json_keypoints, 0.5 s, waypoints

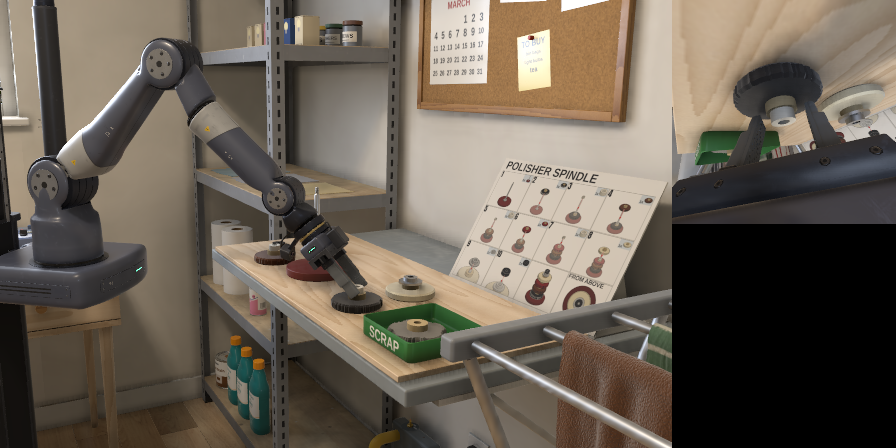R 709 -46 891, 65 -5 -76, 7 100 0, 49. Base. Camera 950 -1282 1277, -22 95 -21, 97 22 0
{"arm": {"points": [630.4, -39.8, 981.6, 706.3, -80.0, 891.0, 711.2, -11.2, 890.8]}, "base": [0.0, 0.0, 0.000]}

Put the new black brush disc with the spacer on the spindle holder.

{"arm": {"points": [630.6, -39.7, 976.8, 707.2, -67.9, 886.0, 710.4, -23.0, 885.9]}}
